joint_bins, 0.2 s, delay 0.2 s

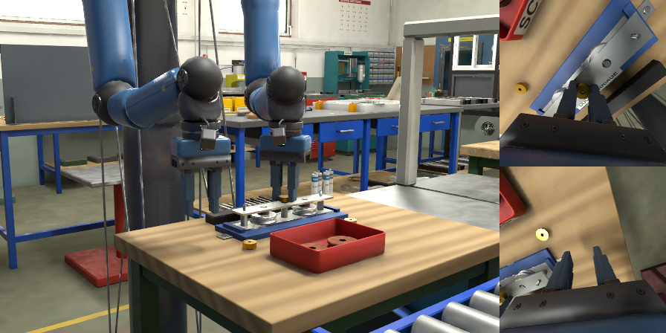R joints -2 2 105 0 -107 -164, 442 -200 957, -1 0 -100, -23 -97 0, 36. L joints -31 5 98 0 -104 151, 412 19 943, -1 0 -100, -86 -50 0, 23. Torso joints 822. Base. Camera 1235 -698 1191, -78 60 -17, 61 80 0

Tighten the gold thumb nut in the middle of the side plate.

128 128 128 128 128 128 97 128 128 128 128 128 37 36 128 128 128 128
